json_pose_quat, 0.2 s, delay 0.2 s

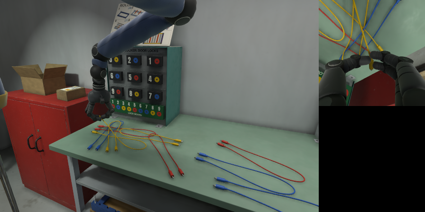R 673 75 83, 8 15 -98, -75 66 4, 0, tips 0 -14 159, 15 4 160, -15 13 161. Base. Camera -42 -608 464, 86 40 -31, 42 -91 1
{"arm": {"position": [0.673, 0.075, 0.083], "rotation": [0.070, -0.410, 0.908, 0.053], "gripper": 0.000, "thumb": [0.000, -0.014, 0.159], "index": [0.015, 0.004, 0.160], "middle": [-0.015, 0.013, 0.161]}, "base": [0.000, 0.000, 0.000]}

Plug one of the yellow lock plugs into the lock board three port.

{"arm": {"position": [0.746, 0.075, 0.091], "rotation": [0.092, -0.107, 0.986, 0.086], "thumb": [0.000, -0.001, 0.151], "index": [0.015, -0.005, 0.155], "middle": [-0.015, 0.002, 0.155]}}
